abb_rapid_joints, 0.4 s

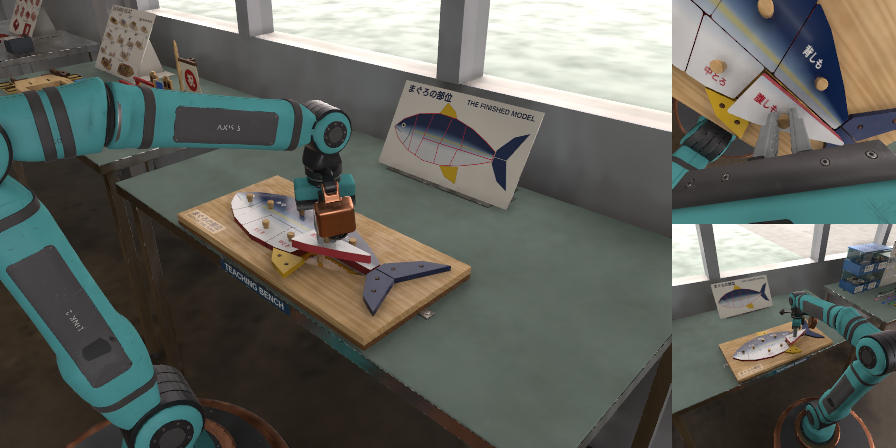R joints 23 -20 125 0 74 116, 415 -148 87, 0 0 -100, 67 -74 0, 15. Base. Camera -371 -709 663, 72 49 -49, 55 -83 -3
MoveAbsJ [22.5,-19.6,125.2,-0.2,74.5,115.6], vmax, fine, tool0;
g_MoveTo 14.7;
Set_base [0.0,0.0,0.0];

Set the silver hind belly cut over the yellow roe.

MoveAbsJ [22.1,-19.7,126.2,-0.3,73.4,117.6], vmax, fine, tool0;
g_MoveTo 0.0;
Set_base [0.2,-0.1,0.0];
